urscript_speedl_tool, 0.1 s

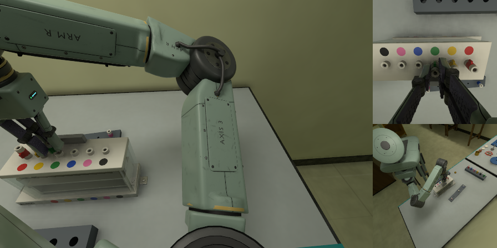R -286 284 219, 0 100 0, -100 0 -6, 13. Base. Head 26 46. Camera 482, 0 72 69, 100 0 0

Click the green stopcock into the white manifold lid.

speedl(in_tool([0.003, 0.000, 0.045, 0.00, 0.00, 0.00]), a=5)
rq_move(239)
set_base([0.000, 0.000, 0.00])
set_head([0.00, 0.00])
